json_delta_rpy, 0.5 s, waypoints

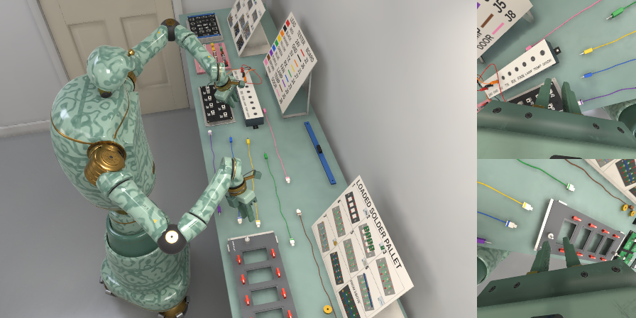R 500 -298 156, 22 -24 -95, 62 -71 33, 26. L 497 303 173, 30 18 -94, -54 -77 -32, 22. Base. Camera 455 -1234 1448, 2 68 -73, 100 -8 -5

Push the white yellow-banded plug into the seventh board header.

{"right": {"position": {"x": 22.7, "y": 62.2, "z": -58.4}, "rotation": {"roll": -15.8, "pitch": 21.2, "yaw": 16.6}}, "left": {"position": {"x": 0.2, "y": 0.3, "z": -0.2}}}
